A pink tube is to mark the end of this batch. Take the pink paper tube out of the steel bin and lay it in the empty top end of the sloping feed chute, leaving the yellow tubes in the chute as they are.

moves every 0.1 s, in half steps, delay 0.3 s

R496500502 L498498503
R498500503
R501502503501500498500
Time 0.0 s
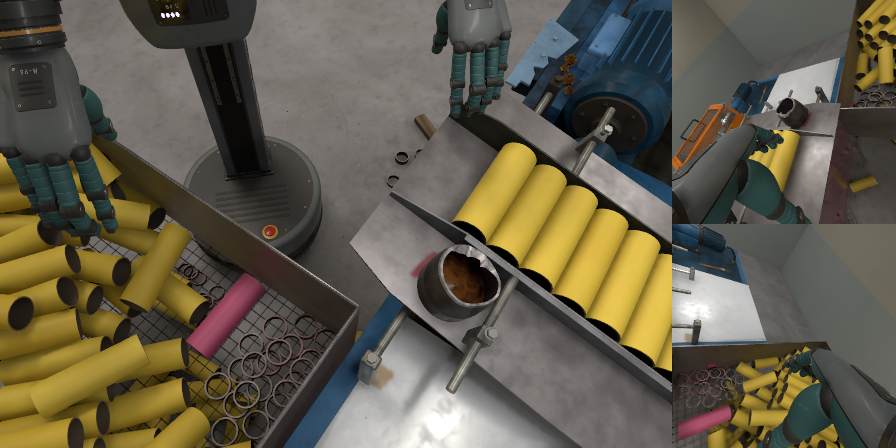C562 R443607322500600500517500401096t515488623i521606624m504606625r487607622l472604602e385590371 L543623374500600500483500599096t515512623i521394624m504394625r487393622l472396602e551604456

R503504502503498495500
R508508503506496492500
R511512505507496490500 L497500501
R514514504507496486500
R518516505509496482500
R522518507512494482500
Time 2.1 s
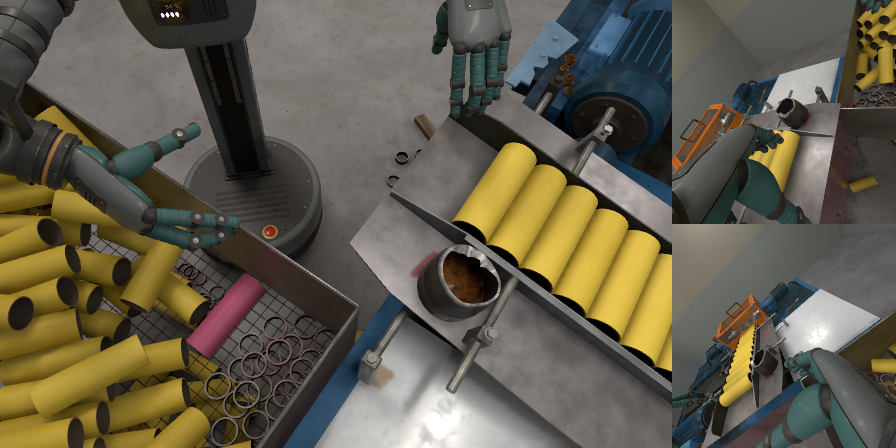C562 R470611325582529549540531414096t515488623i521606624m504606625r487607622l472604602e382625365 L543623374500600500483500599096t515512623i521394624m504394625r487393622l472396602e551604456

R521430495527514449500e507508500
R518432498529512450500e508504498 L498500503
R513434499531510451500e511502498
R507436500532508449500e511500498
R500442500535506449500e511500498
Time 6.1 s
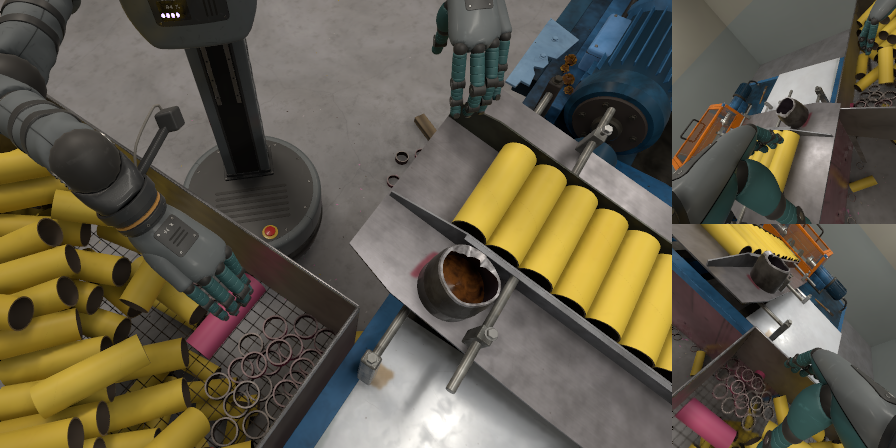C562 R461649312490599505587511452096t515488623i521606624m504606625r487607622l472604602e398617364 L543623374500600500483500599096t515512623i521394624m504394625r487393622l472396602e551604456

R482504502513510495500e501498498
R484502502511508495500e500496500
R489500502508506496500
R492500502505504496500
R493500503504504498500
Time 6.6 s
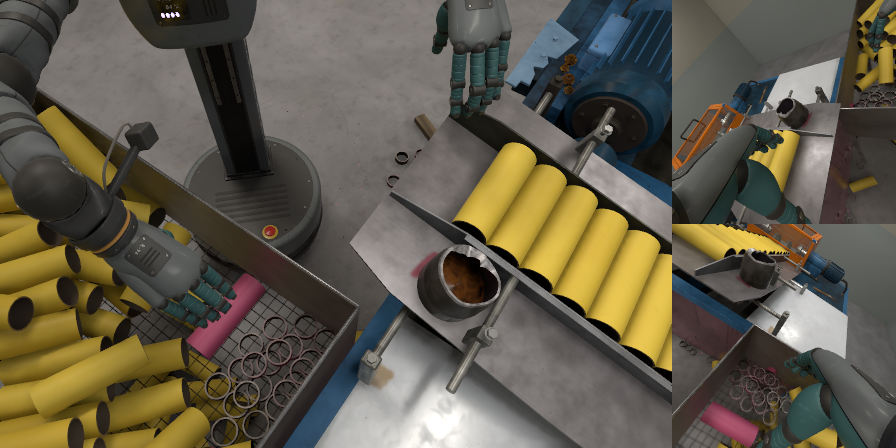C562 R456651312498598521582514444096t515488623i521606624m504606625r487607622l472604602e395616364 L543622374500600500483500599096t515512623i521394624m504394625r487393622l472396602e551604457

hold
hold
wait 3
R494498506
hold
hold
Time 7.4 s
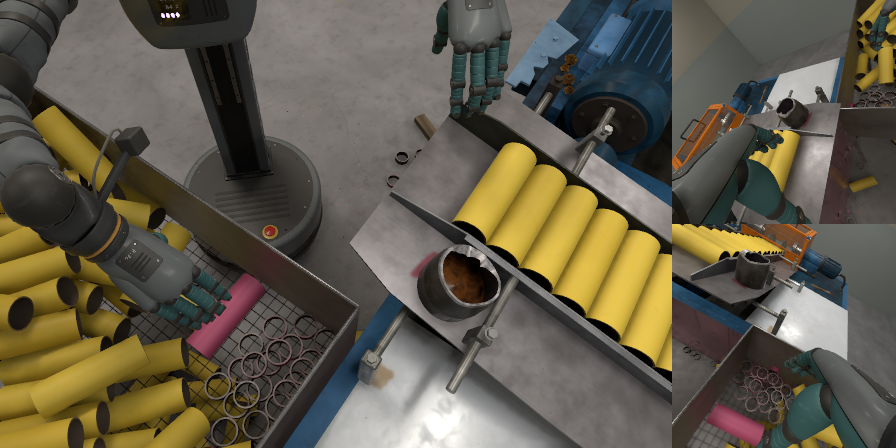C562 R455651312501597525580514442096t515488623i521606624m504606625r487607622l472604602e394616364 L543623374500600500483500599096t515512623i521394624m504394625r487393622l472396602e551604457

hold
R499502504 L498502503
R498512503e506512499 L498512503e499510497
R496528502e506528499 L498526503e498524499
R498542503e506540499 L496542502e498538499
R499550502e504548501 L498550503e501548498
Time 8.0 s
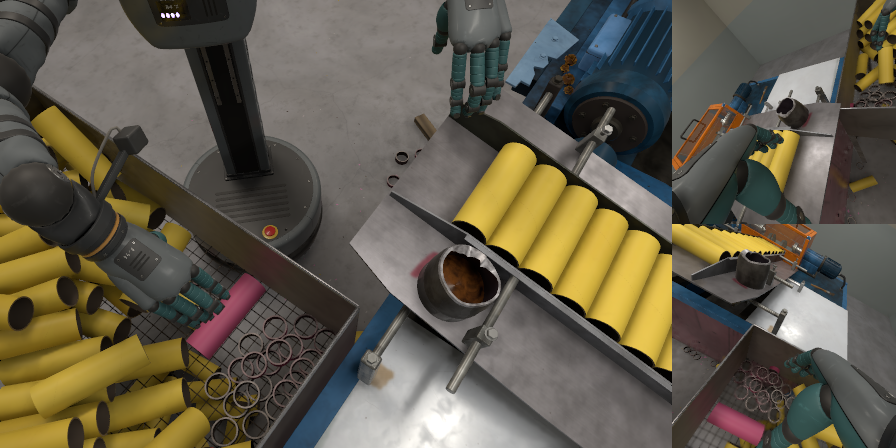C562 R454651313501597525580514442096t515488623i521606624m504606625r487607622l472604602e393616364 L543623374500600500483500599096t515512623i521394624m504394625r487393622l472396602e551605457

R499550502e504548501 L498550503e502550497
R498544503e504544501 L498544503e501542498
R498536503e504538501 L498538503e498532499
R498534503e506538499 L498534503e498532499
R498536503e506538499 L498536503e498532499
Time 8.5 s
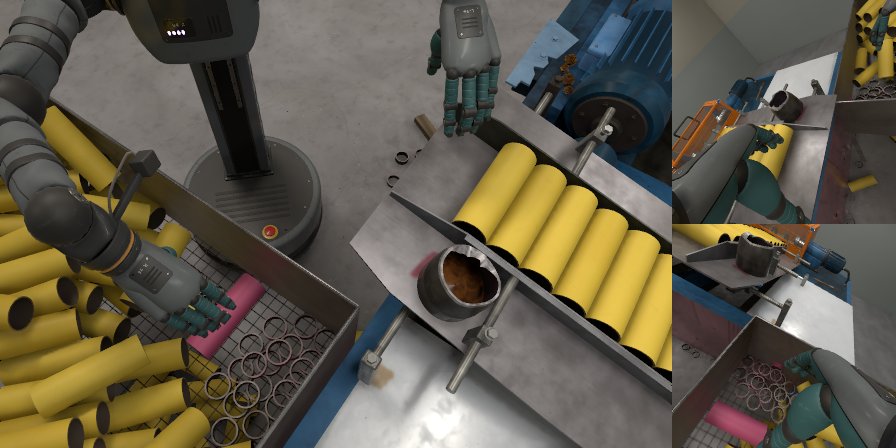C562 R454663313501597525580514442096t515488623i521606624m504606625r487607622l472604602e393627364 L543634374500600500483500599096t515512623i521394624m504394625r487393622l472396602e551617456

R498530503e507534500 L499530502e497526501
R496514502e507522500 L497516501e496510499
R498502503
L498498503
hold
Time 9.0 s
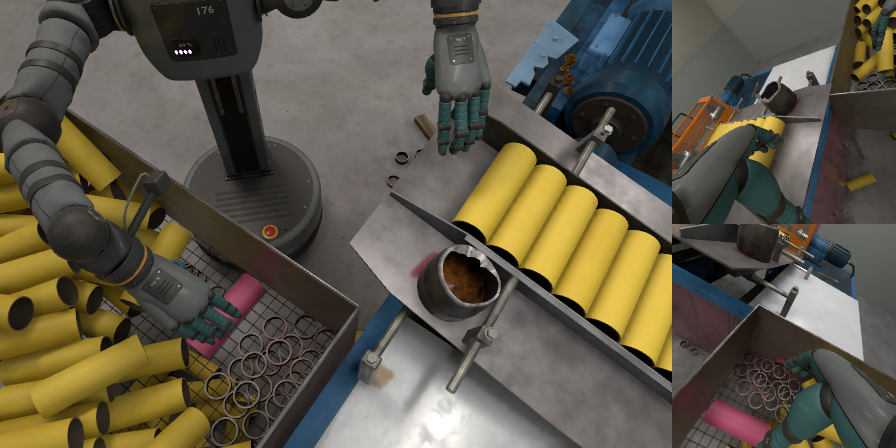C562 R454673313501597525580514442096t515488623i521606624m504606625r487607622l472604602e393637364 L543644374500600500483500599096t515512623i521394624m504394625r487393622l472396602e551627456

hold
R496518502t500501500i500499500m500499500r500499500l500499500
R495538504t500506501i500494501m500493500r500493500l500495503
R495562504t500511501i500489501m500488500r500488500l500492504
R495580504t500508501i500493501m500488500r500488500
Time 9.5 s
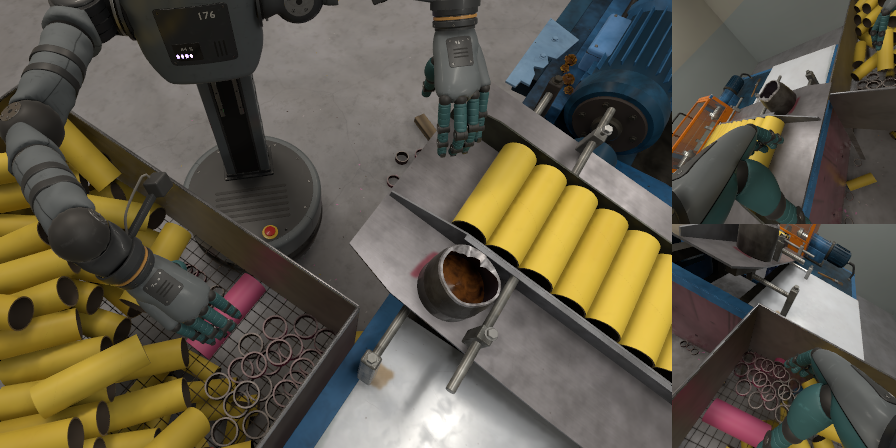C562 R454674313501597525580514442096t515488623i521606624m504606625r487607622l472604602e394638364 L543645374500600500483500599096t515512623i521394624m504394625r487393622l472396602e551627456

R494592506t500506500i500495500m500495500r500495500l501493503
R494594506t500505500i500495500m500496500r500496500l500499500
R494590506t500508501i500496500m500499500l500497501
R493580503498500499500t500502500i500499500m500498500r500498500l500499501e505536503
R495560504t500506500i500498500e505526503
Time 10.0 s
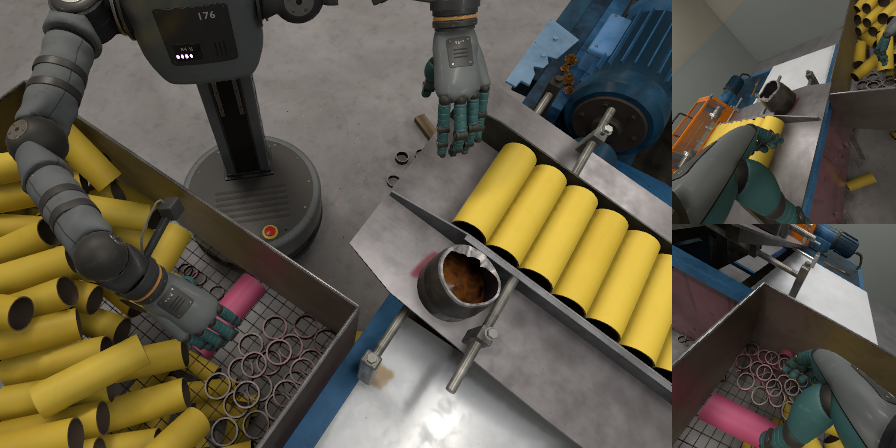C562 R453692313501597525580514442082t515498624i521596626m504594625r488594622l472596607e390649364 L543645374500600500483500599096t515512623i521394624m504394625r487393622l472396602e551627456

R495540504t500512500i500494501m500496500e506518502
R498518503t500498500i500499500m500499500
hold
hold
hold
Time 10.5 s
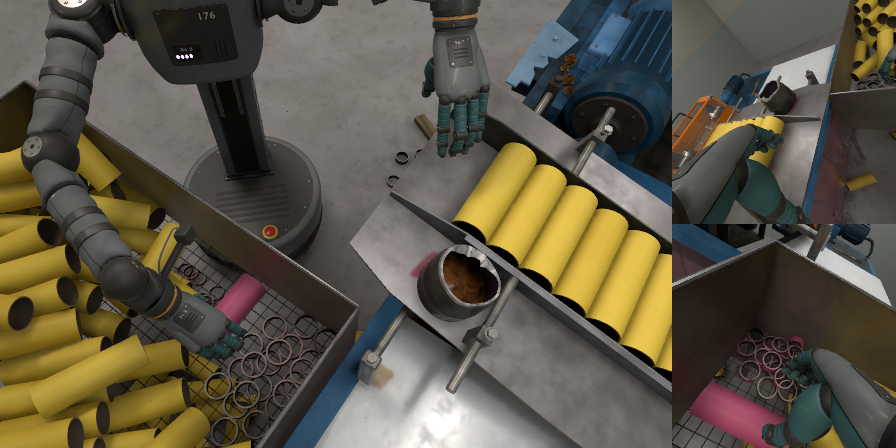C562 R453711314501597525581514442068t515508625i521590626m504591625r488592622l472593608e390658366 L543645374500600500483500599096t515512623i521394624m504394625r487393622l472396602e551627456

hold
hold
hold
R497498501
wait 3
R494518506r500498500l500498501
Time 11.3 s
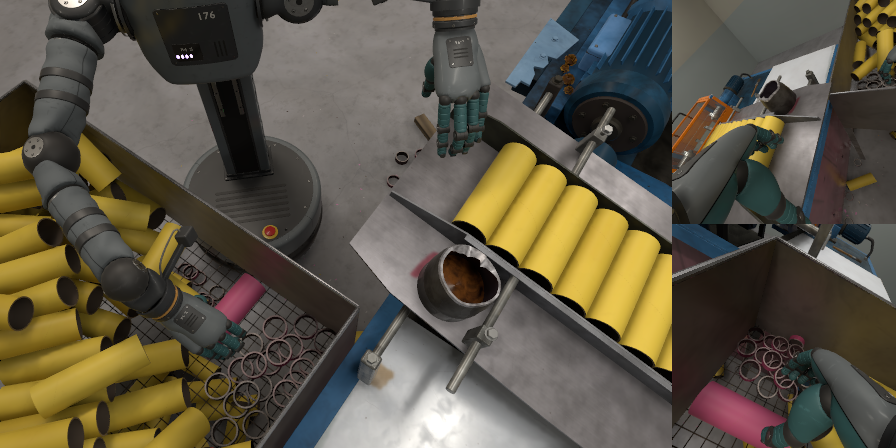C562 R453712314501597525581514442074t515502625i521591626m504591625r488592622l472593608e390658366 L543645374500600500483500599096t515512623i521394624m504394625r487393622l472396602e551627456

R489540509t500506500i500497500m500498500
R483564515t500501500i500498500l500499500
R481578518t500504500i500498500
R482572517t500499500i500501500
R485558512500500500500i500501500l500502499
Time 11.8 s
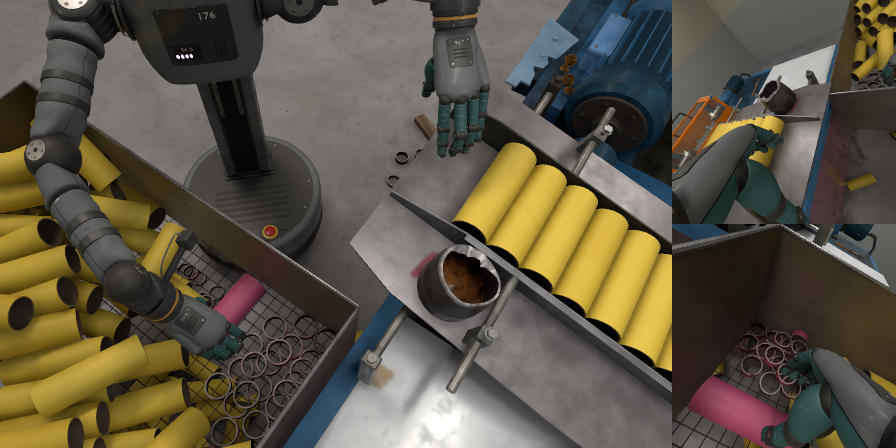C562 R451718315501597525581514442070t515505625i521589626m504590625r488590622l472592608e389660366 L543645374500600500483500599096t515512623i521394624m504394625r487393622l472396602e551627456

R487546508
R490534508
R496516507
R498504503i500499500
hold
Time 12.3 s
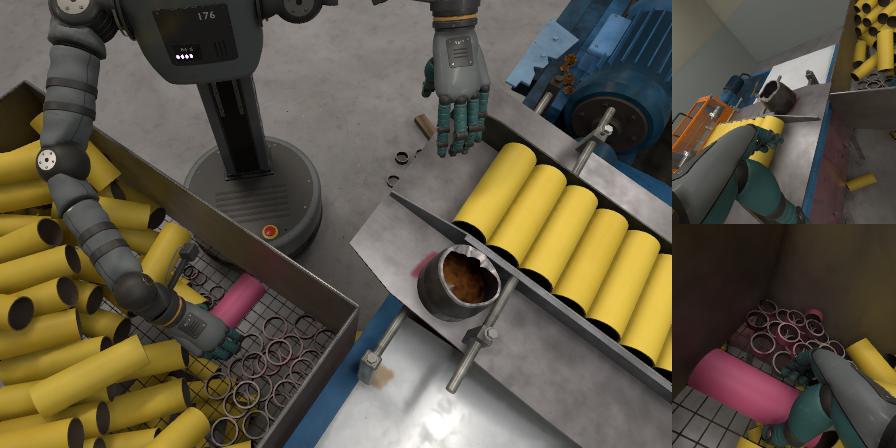C562 R447735318501597525581514443070t515505625i521590626m504589625r488590622l473588609e388669370 L543645374500600500483500599096t515512623i521394624m504394625r487393622l472396602e551627456

hold
hold
R498502503t500501500i500498500m500497500r500497500l499500500 Lt500498501i500502501m500503500r500503500l500502501
Rt500504500i500495500m500495500r500495500l499498500 Lt500496501i500505501m500505500r500505500l500503502
Rm500495500r500495500l499498500 Lt500496501m500505500r500505500
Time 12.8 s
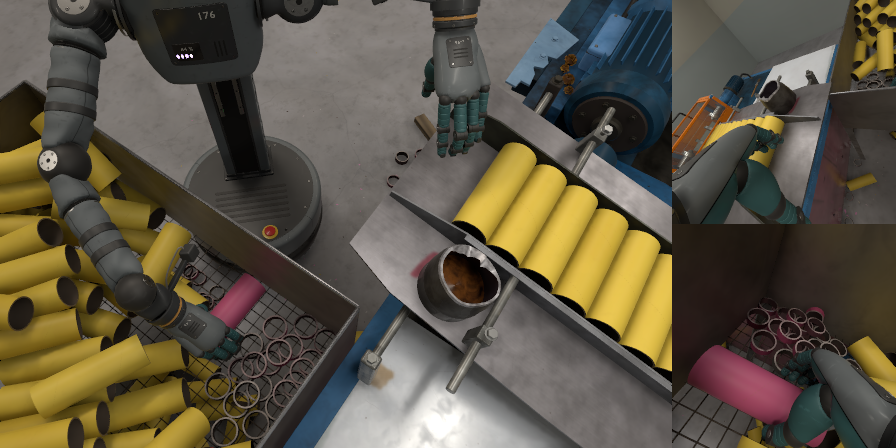C562 R447736318502597525581513442070t515504625i521589625m504589625r488590622l473588609e388670370 L543645374500600500483500599096t515512623i521394624m504394625r487393622l472396602e551627456

Rt500504500i500495500m500495500r500495500l499500499 Lt500496501i500502501m500501500r500503500l500502501
Rt500504500i500495500m500495500r500495500l499503498 Lt500492502i500503501m500501500
Ri500495500m500495500r500495500l499504498 Lt500499500i500501500m500501500r500501500
Rt500504500i500495500m500495500r500495500l499508498
Rt500499500i500501500m500498500r500495500 Lm500501500l500501500
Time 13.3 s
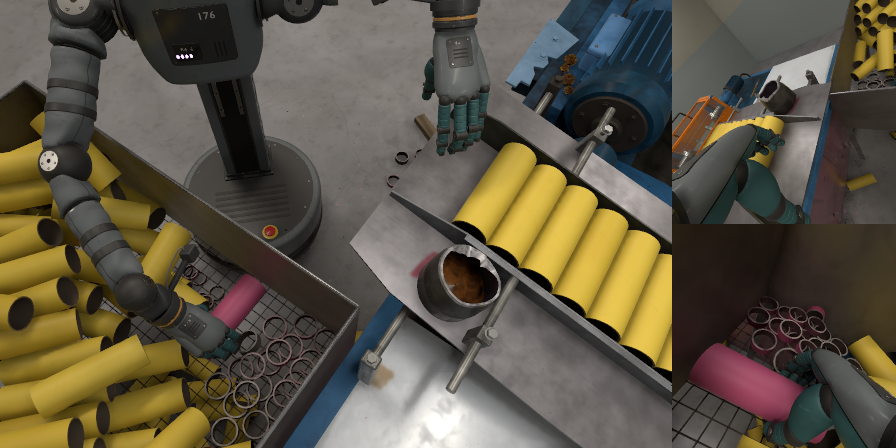C562 R447736318501597525581514442060t515508625i521583625m504583625r488584622l473582611e388671370 L543645374500600500483500599094t515507624i521399625m504398625r488399622l472399604e551627456

Rt500506500i500498500r500495500
Rt500514499i500495499m500498499r500499500
R499494502t501519498i500491499m500496499r500497500 Ll500499500
R501480498t500517498r500497499
R503462495t500518498i500489499m500493499
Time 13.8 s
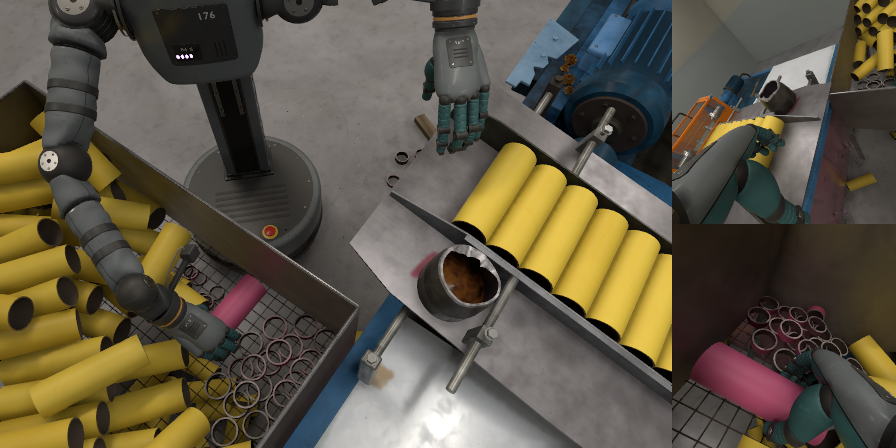C562 R447736318501597525581514442056t516509625i521580626m504579626r488578622l472590609e388671370 L543645374500600500483500599092t515507624i521400625m504400625r488399622l472401604e551627456

R507438493r500496499e500466486
R508418491 L496496502
R506402492 L484488499500498500500
R502396497 L470478492502494501500
R497396501 L457470488502484504500
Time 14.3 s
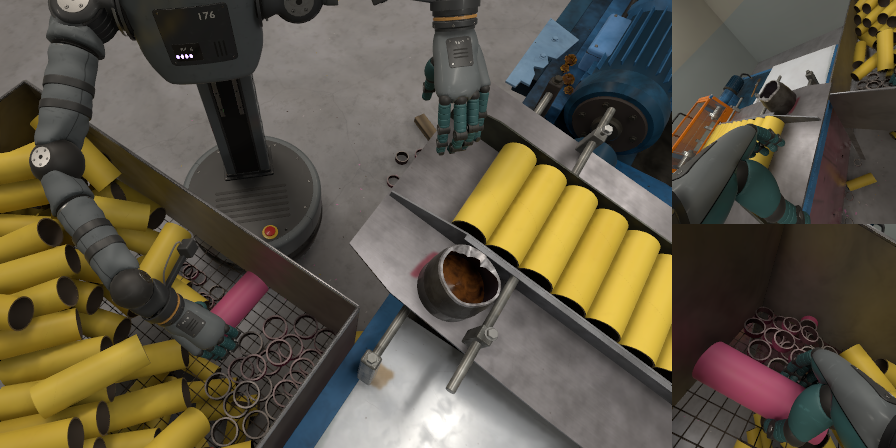C562 R448726316501597525581514443052t516511625i521579625m504578625r487578621l472590609e387666369 L543645374500600500483500599092t515507624i521400625m504400625r488399622l472400604e551627456

R494396501499500497500 L451466484502474508500
R496394502496498492500e484454494 L452470485503470509500
R497394505493500488500e478456497 L458476487505470511500
R502398511490500486500e476464500 L462480489505470511500
R510400517487500484500 L462482489503470509500
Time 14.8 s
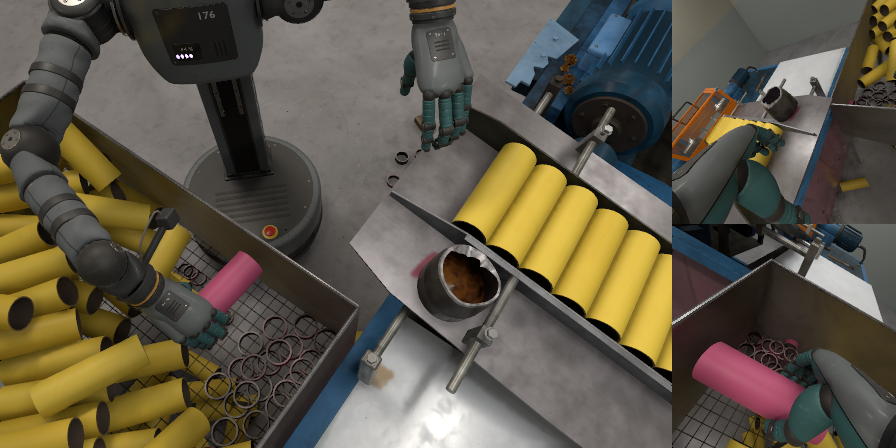C562 R449698315503597524581512442052t516511625i521579625m504578625r487578621l472590609e384654366 L533638370496600502469497595092t515507624i521400625m504400625r488399622l472400604e546613455

R524404526486500481500 L462482489503468509500
R534410535486500478500 L465482488503468509500
R546422543484500477500 L465484488503470509500e469468467
R555432551484500477500 L460486488505470511500e475478462
R565442558486500478500t498518498i499490499 L454488486505470511500e478482454
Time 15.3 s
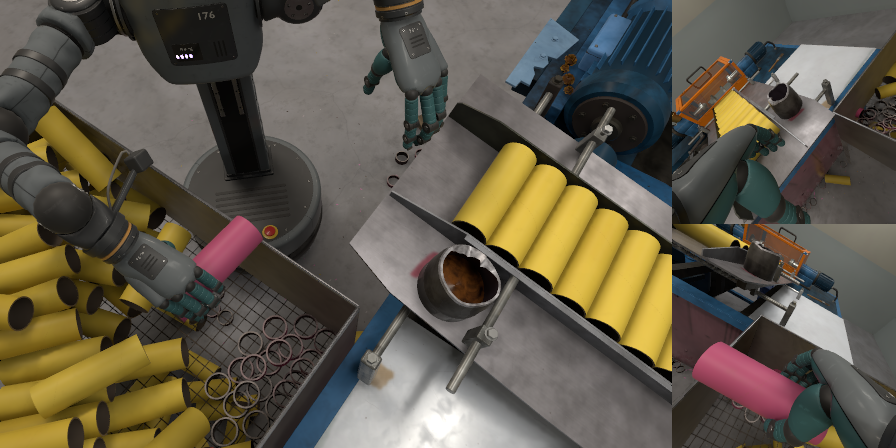C562 R453670319517598512581493442052t516511625i521579625m504578625r487578621l472590609e376645366 L523633367485599503443489581092t515507624i521400625m504400625r488399622l472400604e537598450

R568452560486500478500 L449488483504470508500e479486449
R570458561486500481500 L438488480503476507500e475488444
R570460561490500483500 L432490479503484507500e475492444
R567460557492500487500 L445494482502492504500e481496453
R560464550494500491500 L462498489e490502464
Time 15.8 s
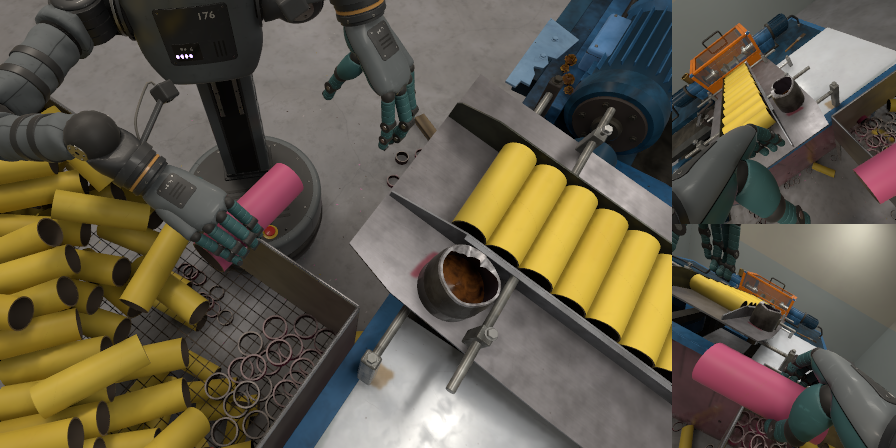C562 R471654333537593498577468445052t515511625i521578625m504578625r487578621l472590609e375642367 L510629362476597502424480561092t515507624i521400625m504400625r488399622l472400604e529591439

R545472540 L479498495e495504479
R530482527 Le498502492
R513490513
hold
R497500501
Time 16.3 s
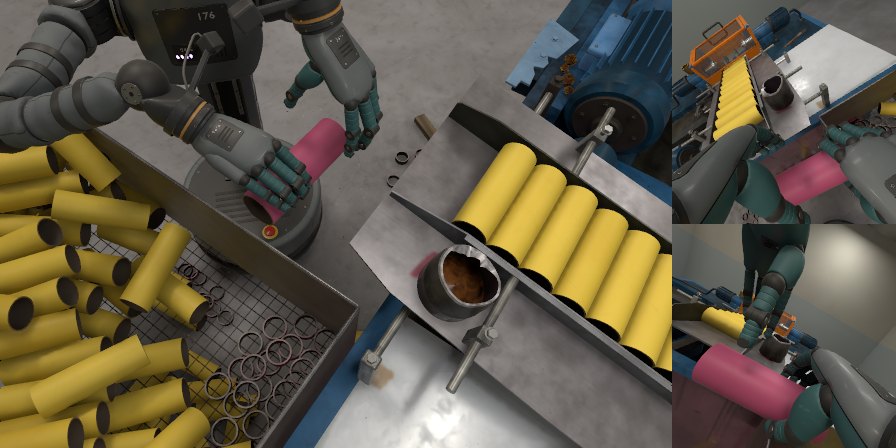C562 R487644346544589493574459447052t515511625i521578625m504578625r487578621l472590609e384637365 L499628358474597502421477557092t515507624i521400625m504400625r488399622l472400604e525590429

hold
hold
Rt501518498m500495499r501497500
L498498503
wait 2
L490518501497502501500t500496500i500503500m500503500r500503500e509512489
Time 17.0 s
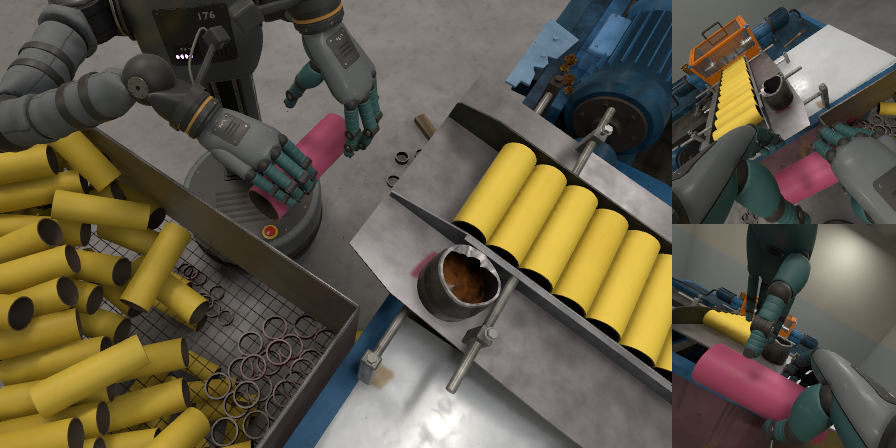C562 R489644347545589493574459447052t515511625i521578625m504578625r488578621l472590609e386636365 L499628358474596502421477557092t515507624i521400625m504400625r488399622l472400604e525590429

L485538497496504502500t500494500i500505500m500505500r500505500l500502501e520522485
L482554498496504502500i500505500m500505500r500505500e520524485
L481562499497504501500t500495500i500505500m500505500r500505500
L483554503t500495500i500505500m500505500r500505500l500502501
R498498503 L489536505t500494500i500505500m500505500r500505500
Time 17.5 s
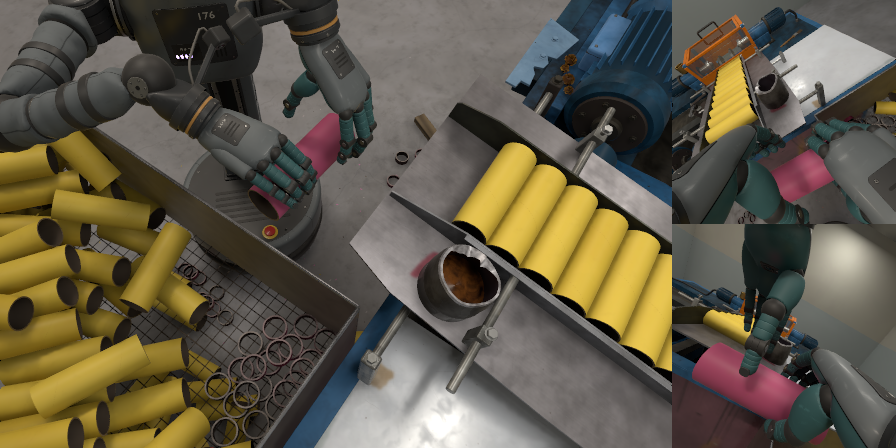C562 R489644347545589493574459447052t515511625i521578626m504578625r488578622l472590609e386636365 L497634357473596501423478559084t515502624i521404625m504403625r488403621l472400605e528593428

L495518504499500502500t500495500i500505500m500505500r500505500
Lt500495500i500505500m500505500r500505500l500502501
Lt500495500i500505500m500505500r500505500l500502501
Lt500495500i501500500m500505500r500505500l500503501
Lt500496500i500499500m500505500r500505500l501504502
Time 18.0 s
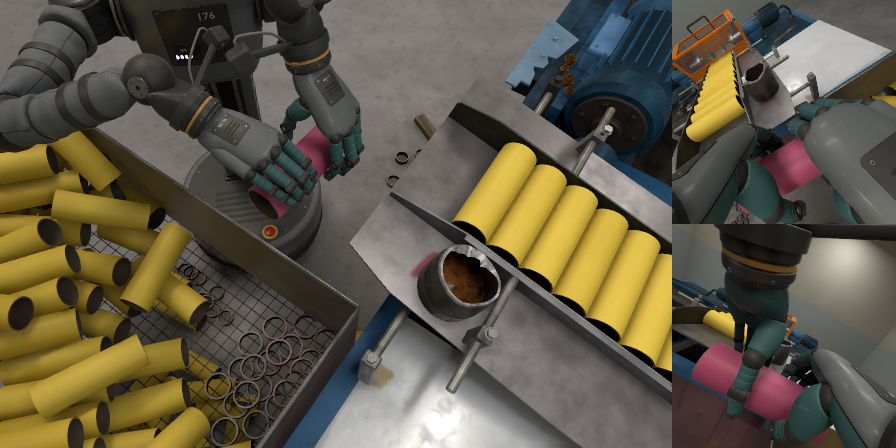C562 R489644347545589493574459447052t515511625i521578626m504578625r488578622l472590609e386636365 L495645357472596500424478560069t515495624i521412625m504411625r488410621l472403606e530596427

Lt500496500m500505500r500505500
Lt500496500m500499500r499500500l500505502
Lt500496500r500499500l500508501
Lt500496500m500498500
hold
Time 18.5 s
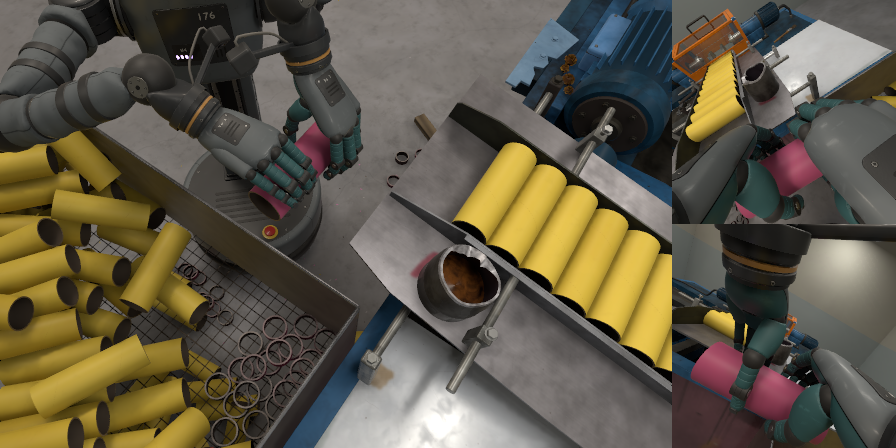C562 R489644347545589493574459447052t515511625i521578626m504578625r488578622l472590609e386636365 L495645357472596500424478560059t515488624i521412625m504417625r488417622l473408608e530596427

Lt500497500l500504500
Lt500497500l500506500
Rt500514498i500493499m500496499r500498500 Lt500501500i500501500l500501500
Rt500505500i500498500m500499500r500499500 Lt500494499i500504500m500502500r500501500
Rt500499500i500501500m500501500r500501500 Lt500487498i500507500m500504499r500502500
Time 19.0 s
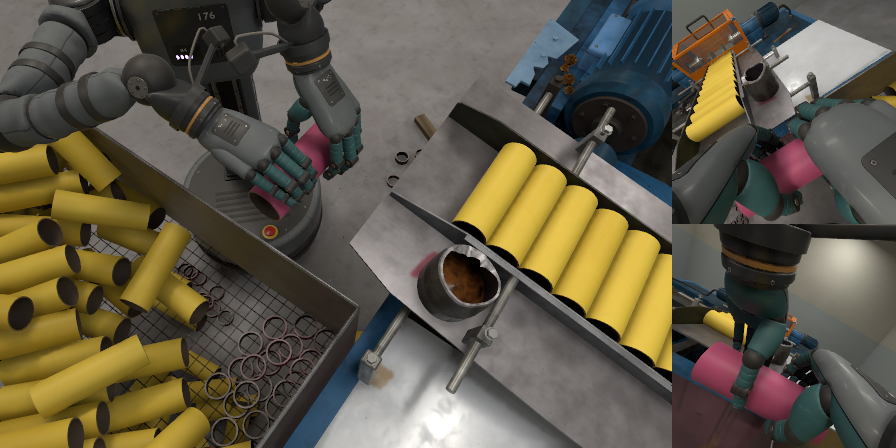C562 R489644347545589493574459447052t515511625i521578626m504578625r488578622l472590609e386636365 L495644357472596500424478561056t515484624i521412625m504414625r488415621l473417609e530596427

Rt500499500i500501500m500501500l500501499 Lt501483497i500509500m500505499
Rt500499500i500502500m500502500r500502500l500502499 Lr500502500l500501500
Rt500498500i500502500m500502500r500503500l500503499 Lt501484498i500509500m500506500r500503500l500503501
Rt500495500i500507500m500507500r500507500l500507498
Rt500491500i500511500m500511500r500512500l500507497
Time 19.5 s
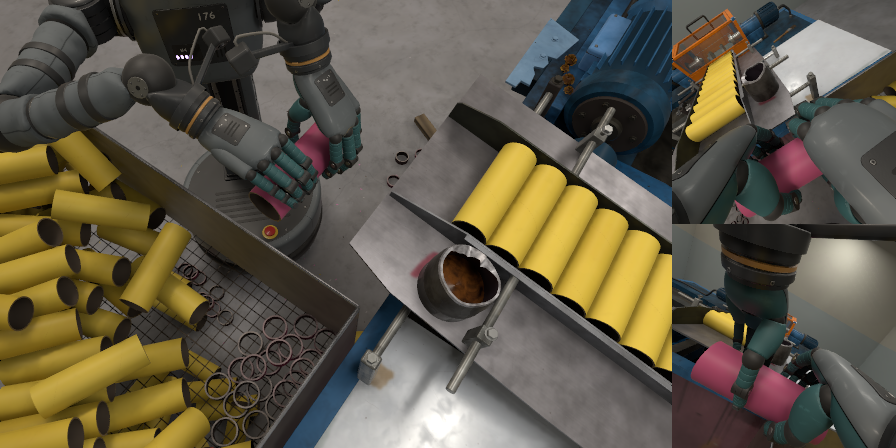C562 R489644347545589493574459447056t515509624i521580626m504580625r488579622l472589609e386636365 L495645357472596500424478561052t516482624i521415625m504416625r488416622l472416609e530596427

Rt500494500l500507497 Lt500484497l501500500
Rt500497500l499505498
R496496502l499503499
R488480504t500501500l500499500
R476460503l500497501 L501498503
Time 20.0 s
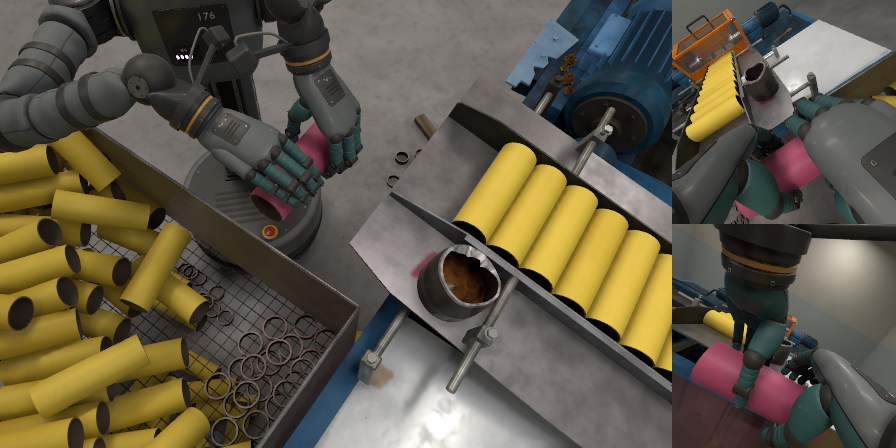C562 R489644347545589493574459447075t515501625i521591626m504591625r488592622l473595607e386636365 L495645357472596500424478560052t517482624i521415626m504417625r488417622l473418610e530596427

R457442493l500497501 L512496508
R442434478 L527492511
R435442461 L545486516t498484497l499500500
R434456451e470488509 L562482520
R447468457e476492508 L576482522
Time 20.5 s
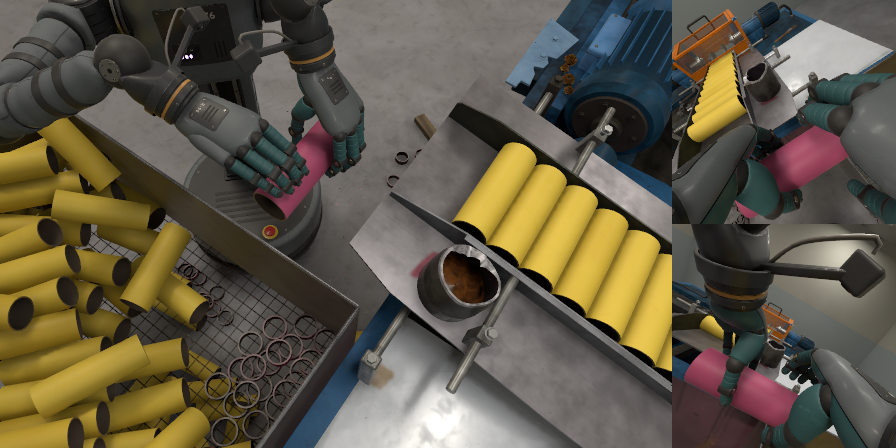C562 R482634345545589493574459447075t515502625i521592626m504591625r488592622l472594607e383633365 L497644358472596500424478561051t517482624i521415626m504416626r488417622l473417609e531596428

R461478472 L586482526499498497500
R480490487 L592486528
L594490525499498497500e533544530
L594496522
L590500520499498497500
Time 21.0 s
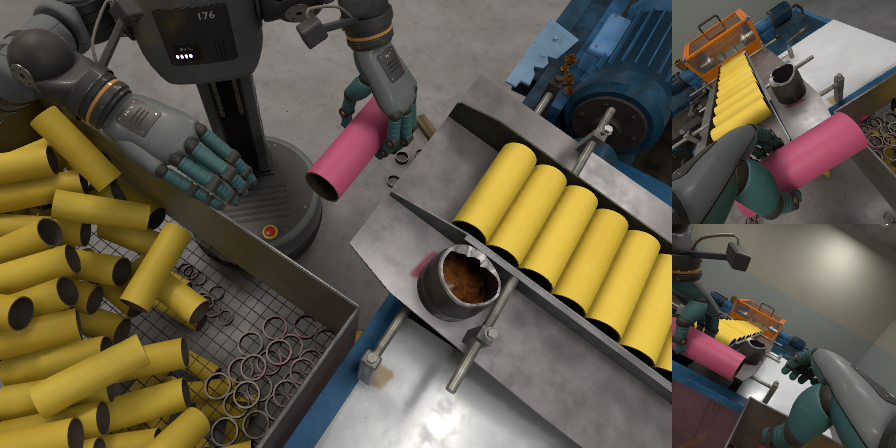C562 R468624335545589493574459447075t515502625i521592626m504591625r488592622l472594607e376630368 L517640364473596500423478560051t515482624i521415626m504416626r487417622l472417609e540603437

L578500516
L563502514
L545504508
L529504507
L514500504
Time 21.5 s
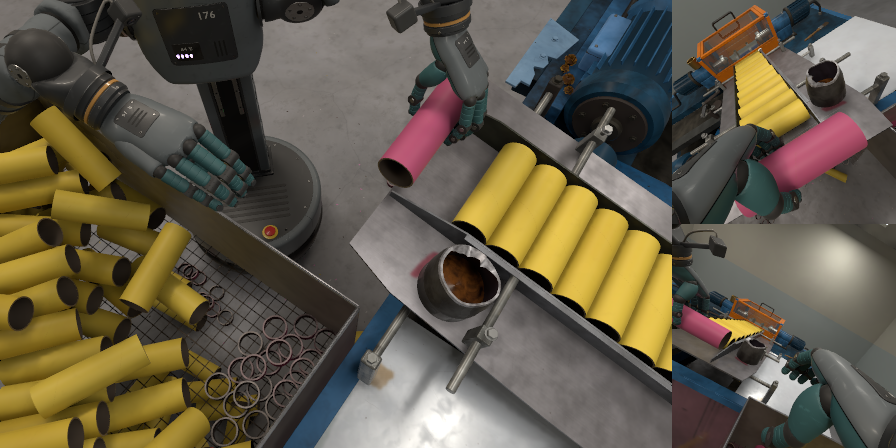C562 R468624335545589493574459447075t515502625i521592626m504591625r488592622l472594607e376629368 L542639369473596499422479559051t515482624i521415626m504416626r487417622l472417609e547614445

hold
hold
hold
hold
L500514500494500494500
L503530499488502489500
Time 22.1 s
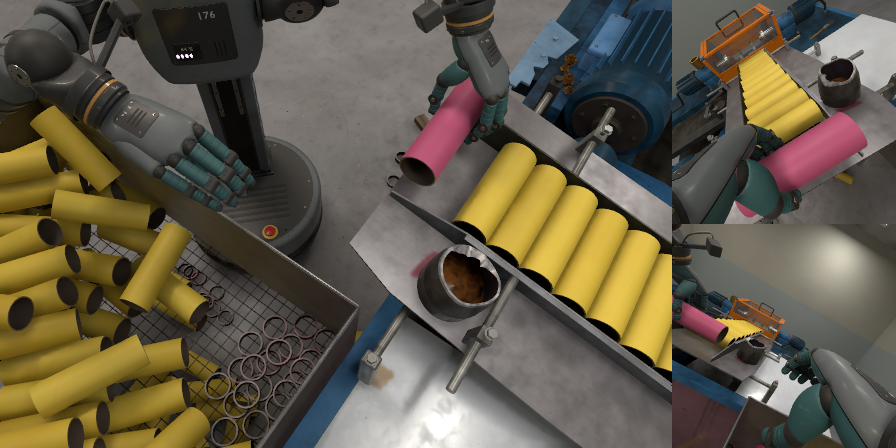C562 R468625335545589493574459447075t515502625i521592626m504591625r488592622l472594607e376630368 L547640370474597499422479559051t515482624i521415626m504416626r487417622l472417609e548617447

L503536502484502484500
L502536501482502481500
L500538500486502486500
L500538500491502492500
L499532502
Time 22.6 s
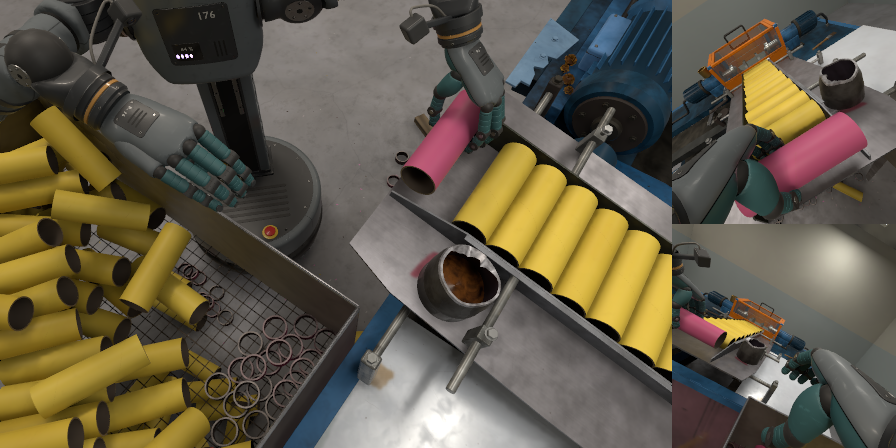C562 R468625335545589493574459447075t515502625i521592626m504591625r488592622l472594607e376629368 L549647369483598490421493561051t515482624i521415626m504416626r487417622l472417609e551624450

L499524502
L499512502
hold
hold
Lt500488498i500507500m500504499
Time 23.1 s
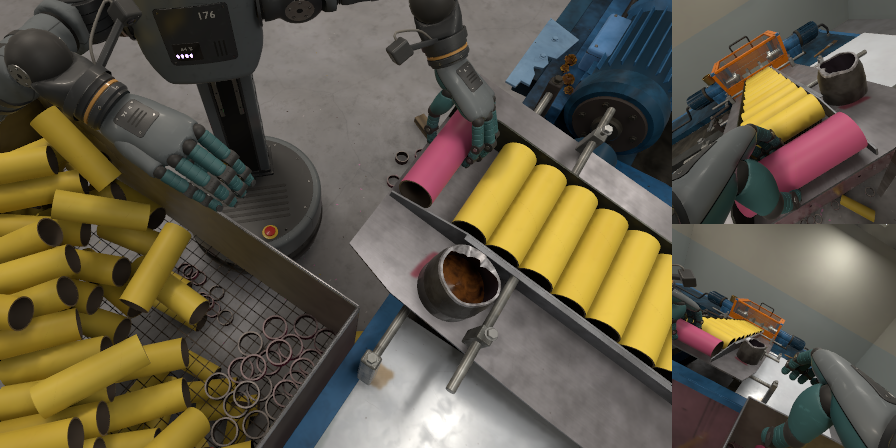C562 R468625335545589493574459447075t515502625i521592626m504591625r488592622l472594607e376629368 L549656369489598485422501562051t515482624i521415626m504416626r487417622l472417609e553634452

Lt500496500i500502500m500501500r500501500
Lt500501500i500499500m500499500r500499500l500499500
Lt500501500m500499500r500498500
Lt500501500i500498500m500498500r500497500l500497500
Lt500502500i500498500m500497500r500497500l500497500
Lt500506500i500495500m500495500r500496500l500496500
Lt500509500m500497500r500498500l500497500
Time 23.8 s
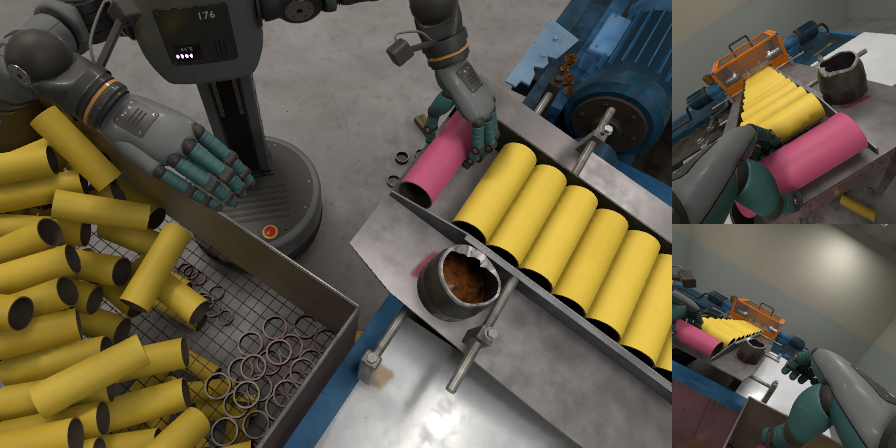C562 R468625335545589493574459447075t515502625i521592626m504591625r488592622l472594607e376630368 L550656369489598485422500562055t515484625i521413626m504415626r487415622l472416609e553634452

Lm500499500
Li500500499m500502500
L497496501i500502500
L500486500i500503500
L501472498i500504501
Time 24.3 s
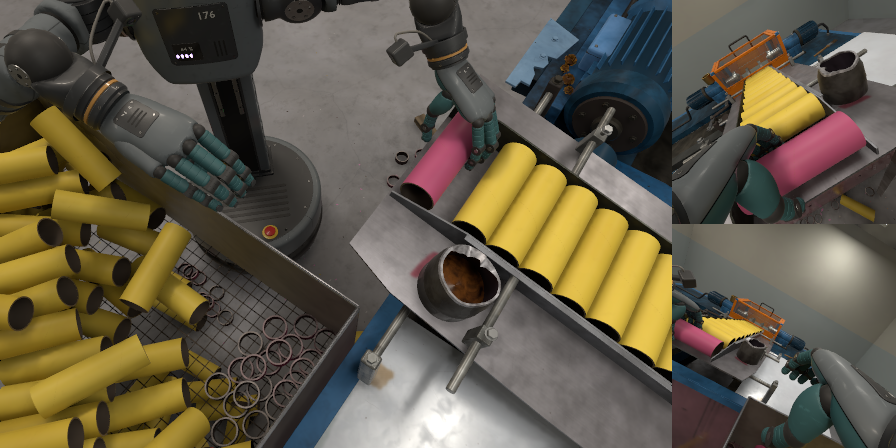C562 R468625335545589493574459447075t515502625i521592626m504591625r488592622l472594607e376630368 L550656369489598485422500562068t515493625i521408626m504411626r487412622l472410609e553634452

L501462498i500503500
L503454499
L498438503
L490422508
L481418514e486454488
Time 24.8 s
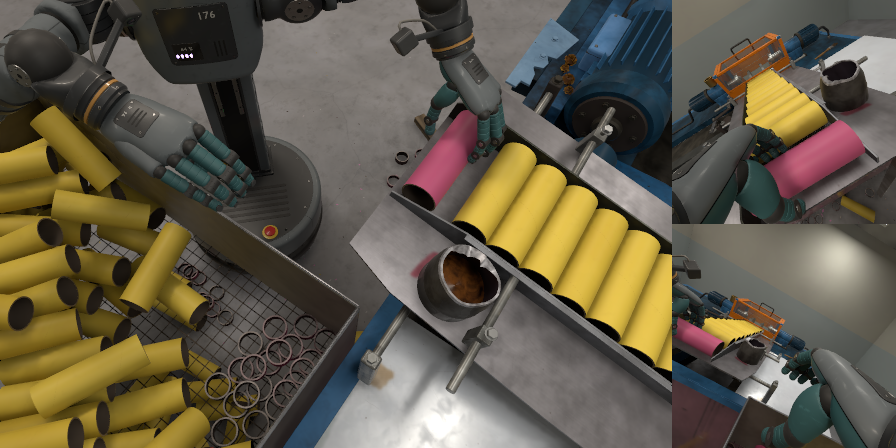C562 R468625335545589493574459447075t515502625i521592626m504591625r488592622l472594607e376630368 L550650368488598485422500562066t515494625i521413626m504412626r487412622l472410609e552630452

L473426518e487460491
L477446516
L485462512
L491480506
L495494504
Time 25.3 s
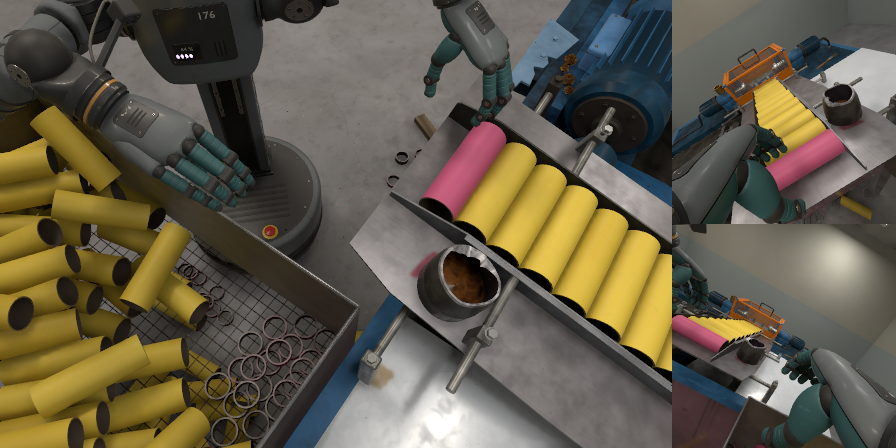C562 R468624335545589493574459447075t515502625i521592626m504591625r488592622l472594607e376630368 L546630371489598485422501562066t515494625i521413625m504413626r487412622l472410609e549618450

hold
hold
hold
hold
hold
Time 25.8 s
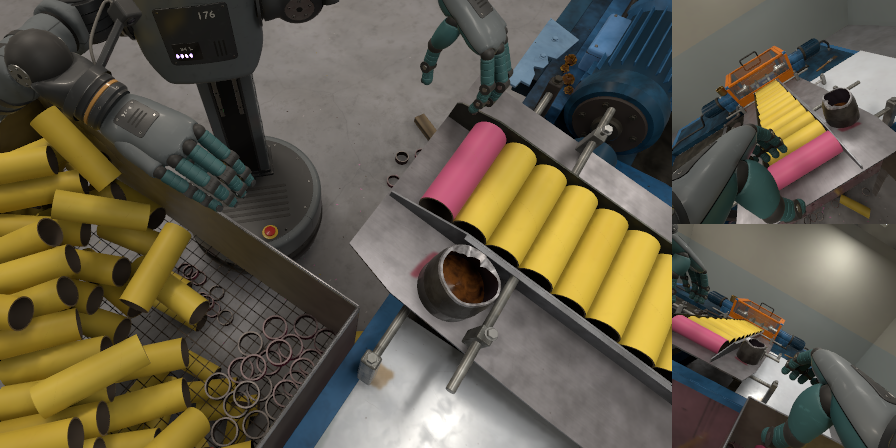C562 R468625335545589493574459447075t515502625i521592626m504591625r488592622l472594607e376629368 L545627372489598485422500562066t515494625i521413625m504413626r487412622l472410609e548615450

hold
hold
hold
hold
hold
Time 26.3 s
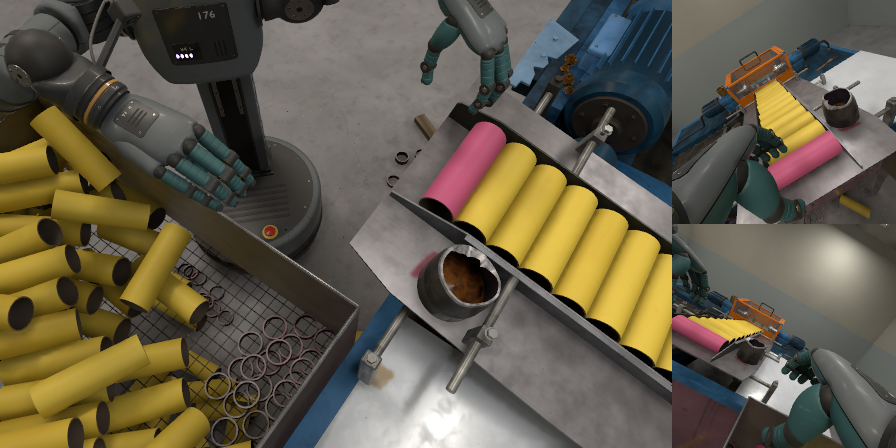C562 R468625335545589493574459447075t515502625i521592626m504591625r488592622l472594607e376629368 L545627372489598485422500562066t515494625i521413625m504413626r487412622l472410609e548615450

hold
hold
hold
hold
hold
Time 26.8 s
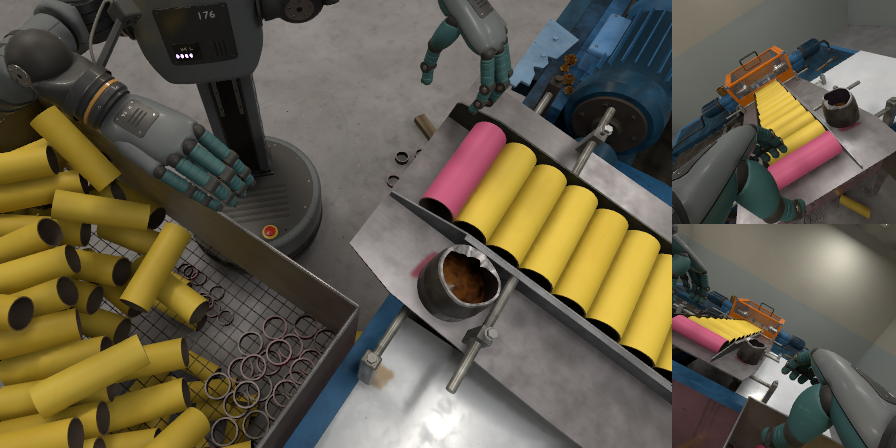C562 R468625335545589493574459447075t515502625i521592626m504591625r488592622l472594607e376629368 L545627372489598485422500562066t515494625i521413625m504413626r487412622l472410609e548615450

done
